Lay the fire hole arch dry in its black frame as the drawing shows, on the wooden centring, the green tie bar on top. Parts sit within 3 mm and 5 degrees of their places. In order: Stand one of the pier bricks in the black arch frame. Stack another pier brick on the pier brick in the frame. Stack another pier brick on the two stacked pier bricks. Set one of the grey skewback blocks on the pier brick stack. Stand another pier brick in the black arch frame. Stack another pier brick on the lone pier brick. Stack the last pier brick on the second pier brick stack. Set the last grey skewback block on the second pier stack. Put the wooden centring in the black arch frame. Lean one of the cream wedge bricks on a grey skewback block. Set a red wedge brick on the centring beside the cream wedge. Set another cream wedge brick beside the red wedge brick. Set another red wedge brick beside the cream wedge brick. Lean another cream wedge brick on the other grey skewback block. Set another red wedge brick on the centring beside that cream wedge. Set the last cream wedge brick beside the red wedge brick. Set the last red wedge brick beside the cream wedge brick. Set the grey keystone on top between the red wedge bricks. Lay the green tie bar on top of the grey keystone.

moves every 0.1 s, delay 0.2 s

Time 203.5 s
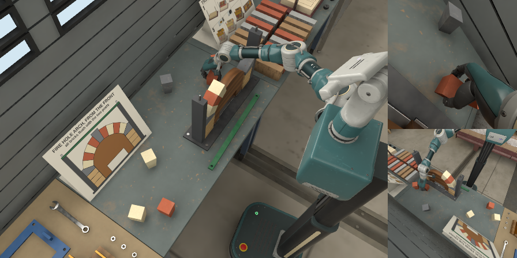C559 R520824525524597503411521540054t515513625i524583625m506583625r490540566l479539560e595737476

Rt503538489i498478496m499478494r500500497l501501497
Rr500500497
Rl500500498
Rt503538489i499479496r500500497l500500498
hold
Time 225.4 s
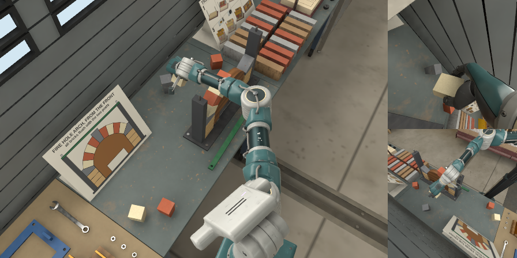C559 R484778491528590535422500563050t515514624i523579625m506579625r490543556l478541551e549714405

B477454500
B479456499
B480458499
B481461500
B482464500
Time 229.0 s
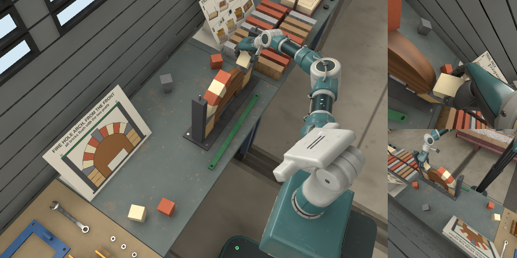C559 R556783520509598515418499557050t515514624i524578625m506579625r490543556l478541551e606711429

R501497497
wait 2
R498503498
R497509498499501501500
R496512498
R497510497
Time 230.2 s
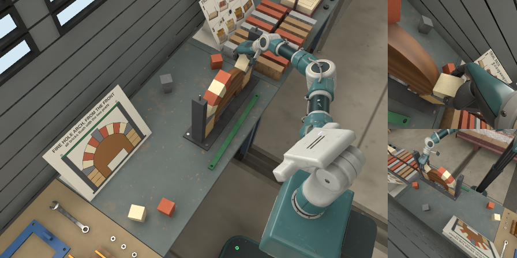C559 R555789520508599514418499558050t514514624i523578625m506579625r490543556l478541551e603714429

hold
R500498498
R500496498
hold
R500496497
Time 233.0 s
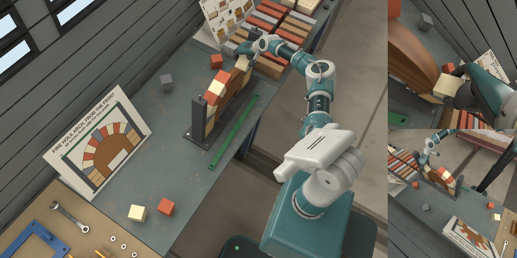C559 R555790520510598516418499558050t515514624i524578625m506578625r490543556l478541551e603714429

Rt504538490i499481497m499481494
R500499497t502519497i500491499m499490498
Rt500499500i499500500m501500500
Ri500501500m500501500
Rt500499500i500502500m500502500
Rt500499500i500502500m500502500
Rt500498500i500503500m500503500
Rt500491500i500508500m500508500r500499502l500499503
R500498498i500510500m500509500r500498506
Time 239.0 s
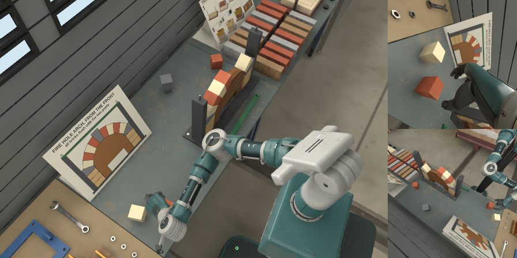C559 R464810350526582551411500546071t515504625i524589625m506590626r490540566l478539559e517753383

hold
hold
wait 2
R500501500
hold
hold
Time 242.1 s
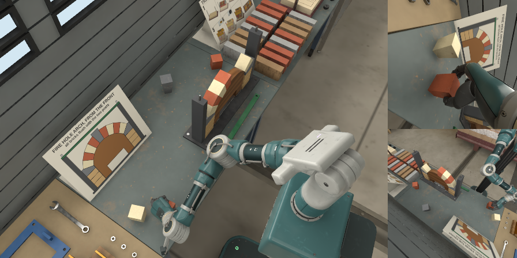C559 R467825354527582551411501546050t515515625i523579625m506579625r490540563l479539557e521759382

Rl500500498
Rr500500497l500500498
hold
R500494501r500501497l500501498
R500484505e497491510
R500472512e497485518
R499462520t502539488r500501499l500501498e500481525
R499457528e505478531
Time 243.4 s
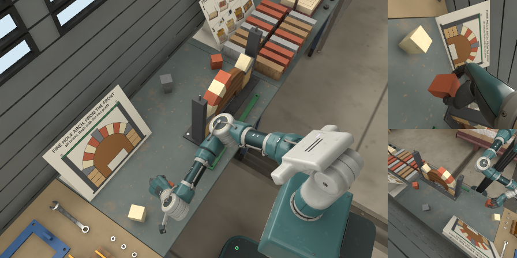C559 R466800371526583549411500546050t515514625i523579626m506579625r490542557l478542551e526744403

R502458541497502502500e523474531
R502459542497502502500e525475529
R502459543497501502500e527475527
R502460543496501502500e529476525
R504461543496501503500e531476523
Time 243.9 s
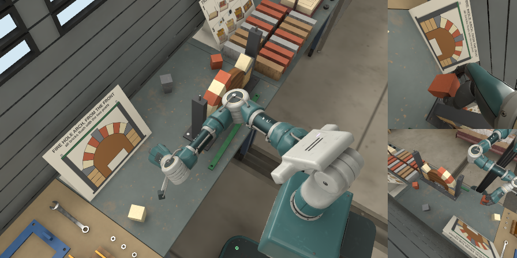C559 R467779393524587544412500548050t515514625i523579626m506579625r490542556l478542551e538731419

R504462544496502503500
R505463545496502503500
R506464546496502503500
R508466547495502503500
R509468547495502503500
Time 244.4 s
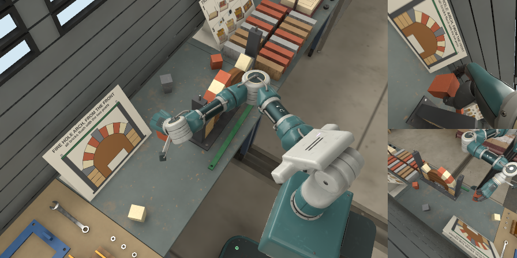C559 R468761416520591536413499550050t515514625i523579626m506579625r490542556l478542551e553720428

R510469548495502503500
R512471549495501503500e528486507
R514473550495501504500e529486506
R516474550494502504500t501539488m500480494r500501499e525489504
R518478550494502504500e524491503
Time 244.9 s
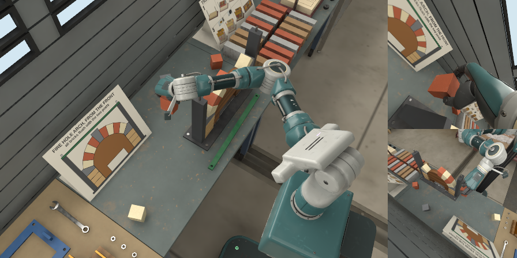C559 R473746441516595527415500552050t515514625i523579626m506579625r490542556l478542551e568713433

R520481550494502504500
R523485550494502504500
R526487550494502504500
R529493549495501504500
R532497548495501504500
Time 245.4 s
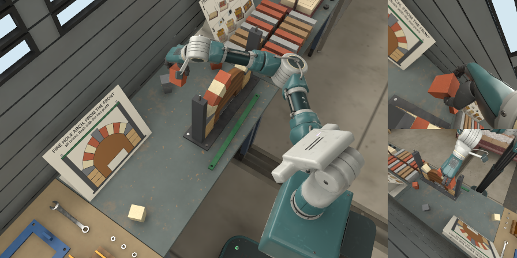C559 R483737467510598516416500555050t513514624i524578626m507579625r490543556l478542551e579710433

R535502545495501504500
R538506542495501504500
R540511539495501503500
R542515535495501503500
R543519531496501503500t505539488
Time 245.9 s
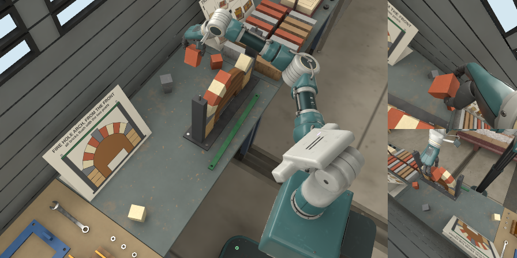C559 R500738490504600507417499556049t513514624i524578626m507579625r490543556l478542551e588710433

R545522527496501503500e518498497
R546525523497500502500e515499498
R546526520497500502500
R546529517497500502500
R546530515497500503500
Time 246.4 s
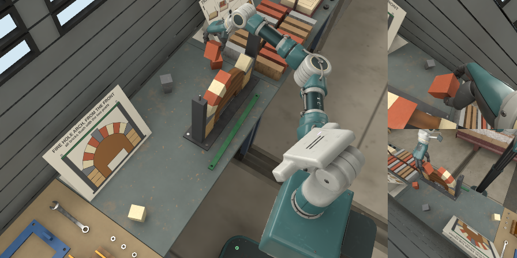C559 R522750506499600500418500557050t514514624i524578626m507579625r490543556l478542551e598710431

R546532513497500502500
R545532511497500502500
R542530508497500501500
R536526505
R524517501
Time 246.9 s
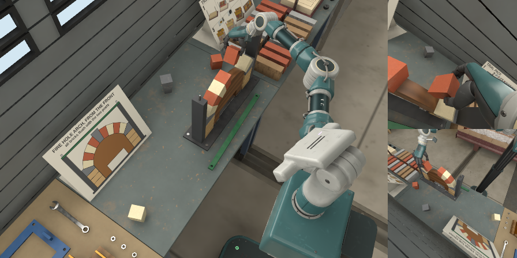C559 R545766514495600494418499557050t514514624i524578626m507579625r490543556l478542551e602712430

R512507498
Rt505539488m498480494
hold
hold
hold
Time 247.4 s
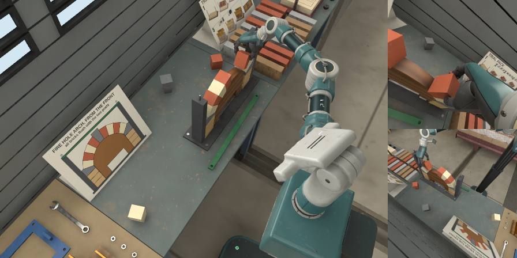C559 R553773515495600493418500557050t514514624i523578626m506579625r490543556l478542551e603713429

hold
hold
R501497496
hold
R501497496
hold
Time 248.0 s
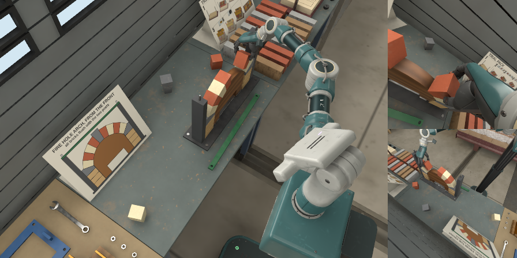C559 R553773515495600493418500557050t515514624i523579626m505579625r490543556l478542551e603713429

hold
R500504500497500504500
R500510502494500508500
R499513501494500507500
R500510499497500504500
R501506497
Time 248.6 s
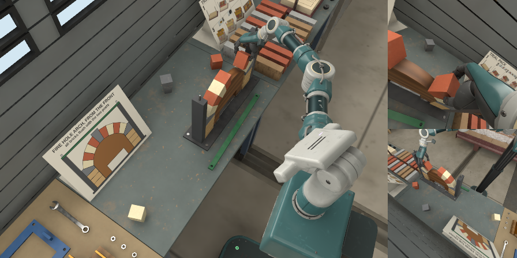C559 R553776516488599488418497557050t515514624i523579626m505578625r490543556l478542551e596718431

R503503496
R502502495t503539489m500481495
R501501496
hold
hold
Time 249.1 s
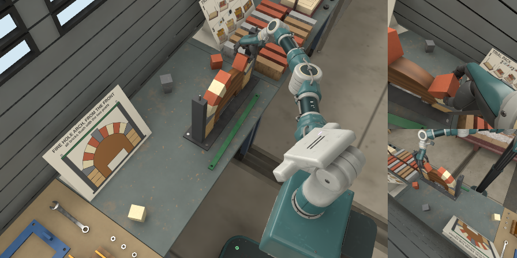C559 R553780517486598487418496557050t515514624i523579626m505579625r490543556l478542551e590720431

R501500495
hold
hold
hold
R501498495
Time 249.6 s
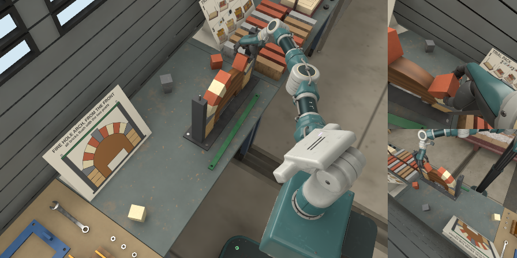C559 R553780517487598487418496557050t515514624i523578626m506578625r490543556l478542551e589720431

R501496495
hold
Rt502539489
hold
hold
hold
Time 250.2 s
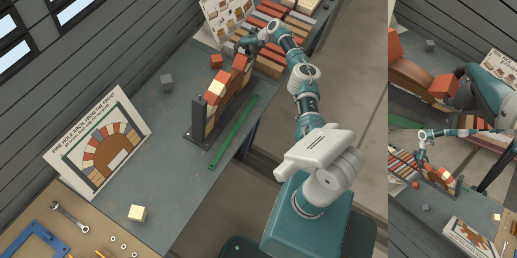C559 R553780517487598487418497557050t515514624i523578626m505579626r490543556l478542551e590720431

R501497494
R501498493
R502499494
R502501495
R501501495
hold
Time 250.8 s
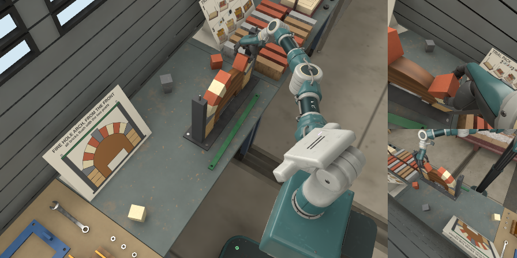C559 R553780517487598487418496557050t514514624i523578626m505579626r490543556l478542551e591720431

hold
R501498496
hold
hold
hold
R501497495
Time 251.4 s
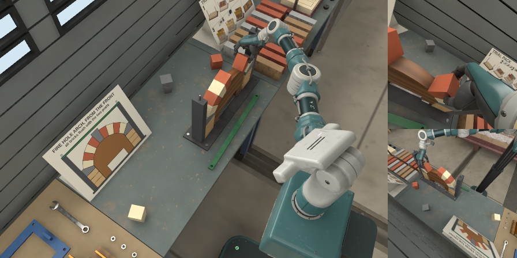C559 R553780517487598487418497557050t515514624i523578626m506579626r490543556l478542551e590720431

hold
hold
hold
Rt501539489
hold
hold
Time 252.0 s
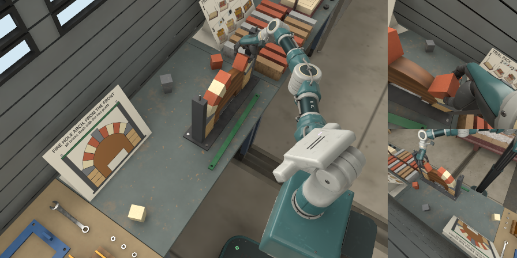C559 R553780517487598487418497557050t514514624i523578626m506579626r490543556l478542551e591720431

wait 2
R500498495t500523496i500488498m500489498
Rt500502500i500499500m500499500
Rt500499500i500501500m500501500
Rt500499500i500502500m500502500
Rt500499500i500502500m500502500
Rt500498500i500503500m500502500
Rt500493500i500507500m500507500r500499502l500499501
Rt500491500i500510500m500510500r500498506l501498505
Rt500494500i500506500m500507500r500499504l500498504
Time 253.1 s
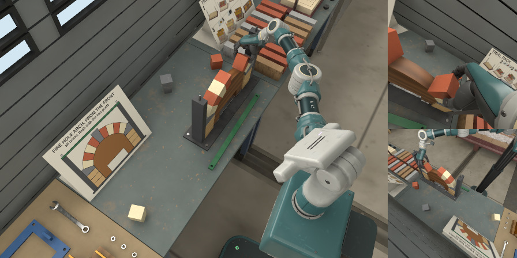C559 R553779517487598487418496557059t515509624i523583626m506583626r490543556l478542551e591720431

Rt500498500r500498504l501498506
Rr500499505
Rt500501500l501499504
Rr500501503
R501499495r500500502
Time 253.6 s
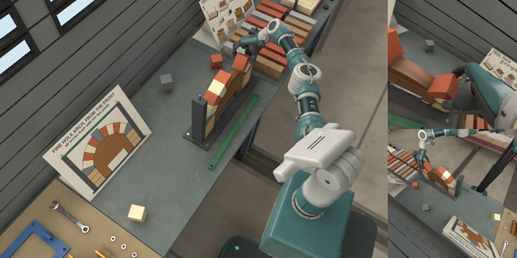C559 R553780517487598487418496557071t514503624i524590626m506590626r490540564l479539558e591720431

hold
Rr500500501
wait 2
R501488495
R500477495500501501500
R494463496
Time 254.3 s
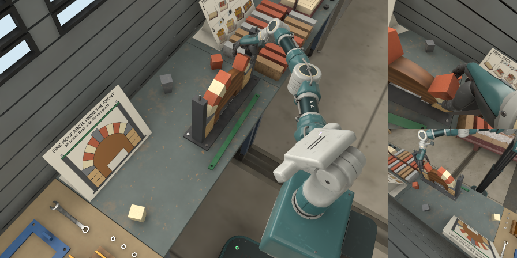C559 R553779517487598487418497557071t514504624i524589626m506590626r490540566l479539559e591720431

R484457496501500500500
R467461494502498499500
R454472491502497498500
R445487485502496498500
R444497480503496498500
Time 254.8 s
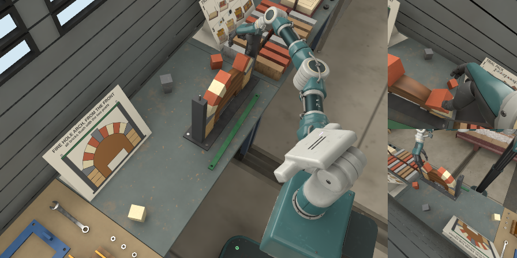C559 R541762516488598488417496555071t514504624i523589626m506590626r490540566l479539559e592714432

R446505473503496498500
R449508469503496499500
R451510465503496499500e495502500
R454511462503496499500e496501500
R456510458503496499500e496502500
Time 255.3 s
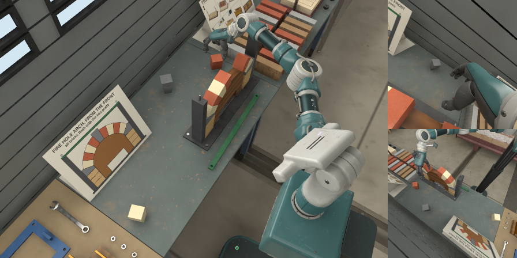C559 R514764504492599492413497549071t514504624i523589626m506590626r490540566l479539559e589715432

R458510456503496499500e494505500
R461509454503497499500
R463509453503497499500
R464509451502497498500
R465509449502497499500
